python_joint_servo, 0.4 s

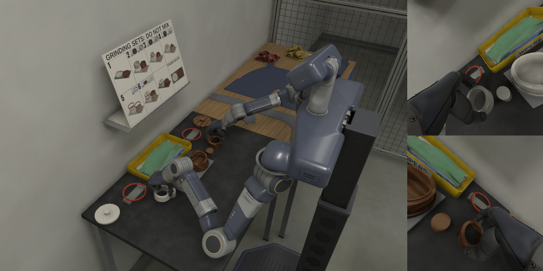R joints 61 70 -107 95 37 -50 56, 528 -250 32, 0 0 -100, 100 -1 0, 63, tips 15 9 124, 24 87 125, 6 87 125, -10 43 56, -22 42 51. L joints 53 41 -70 100 25 -78 27, 534 219 88, 0 0 -100, -100 0 0, 63, tips 15 -7 125, 24 -84 125, 6 -85 125, -10 -42 56, -22 -42 51. Torso joints 604. Base. Camera -92 982 1170, 38 -68 -63, -87 -49 1
right.servo_j([1.060, 1.225, -1.874, 1.663, 0.650, -0.879, 0.973])
right.gripper.move(0.063)
right.move_thumb(0.015, 0.009, 0.124)
right.move_index(0.024, 0.087, 0.125)
right.move_middle(0.006, 0.087, 0.125)
right.move_ring(-0.010, 0.043, 0.056)
right.move_little(-0.022, 0.042, 0.051)
left.servo_j([0.927, 0.724, -1.215, 1.747, 0.431, -1.355, 0.466])
left.gripper.move(0.063)
left.move_thumb(0.015, -0.007, 0.125)
left.move_index(0.024, -0.084, 0.125)
left.move_middle(0.006, -0.085, 0.125)
left.move_ring(-0.010, -0.042, 0.056)
left.move_little(-0.022, -0.042, 0.051)
torso.move(0.604)
base.move(0.000, 0.000, 0.000)

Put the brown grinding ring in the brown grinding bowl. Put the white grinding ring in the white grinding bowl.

right.servo_j([1.061, 1.225, -1.874, 1.664, 0.650, -0.879, 0.973])
right.gripper.move(0.049)
right.move_thumb(0.016, 0.045, 0.117)
right.move_index(0.022, 0.067, 0.123)
right.move_middle(0.007, 0.069, 0.122)
right.move_little(-0.021, 0.042, 0.051)
left.servo_j([0.826, 0.747, -1.193, 1.765, 0.403, -1.416, 0.551])
left.gripper.move(0.048)
left.move_thumb(0.017, -0.042, 0.119)
left.move_index(0.023, -0.066, 0.124)
left.move_middle(0.006, -0.067, 0.121)
left.move_little(-0.022, -0.041, 0.051)
